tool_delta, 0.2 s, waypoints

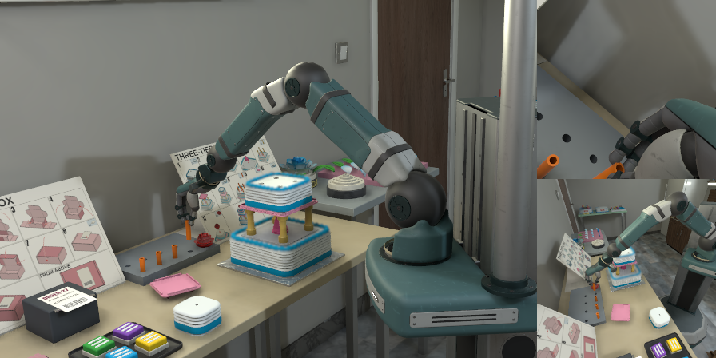R -246 536 1663, -10 99 10, -70 -14 70, 5, tips 15 36 124, 25 57 125, 7 55 126. Base. Camera 1413, -1 25 97, 100 5 0

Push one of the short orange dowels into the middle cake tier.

R490505361500500500495t500505499i499498499m500497499 B500500500
